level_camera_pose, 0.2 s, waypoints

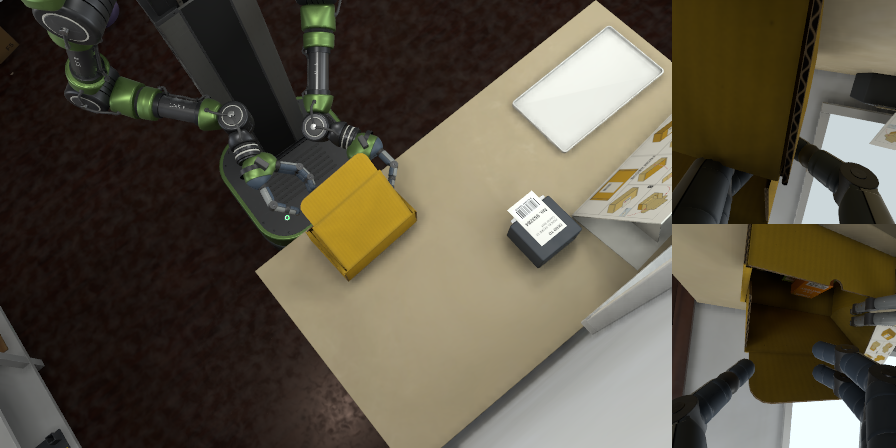R -271 1340 508, 79 36 -49, 46 17 87, 52, tips 0 -35 146, 12 34 147, -12 33 147. L -79 1425 558, 47 3 -88, 88 6 47, 0, tips 0 7 144, 12 -6 146, -12 -8 145. Base. Camera 2334, -13 94 31, 99 14 0
R432835377579536451546517587052t500500500i500500500m500500500 L480856389547503412588506547000t500500500i500500500m500500500 B500500500

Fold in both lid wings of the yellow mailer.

R435828382575552459533525591053 L480858389547502412588504547000t500482491i500516492m500514494
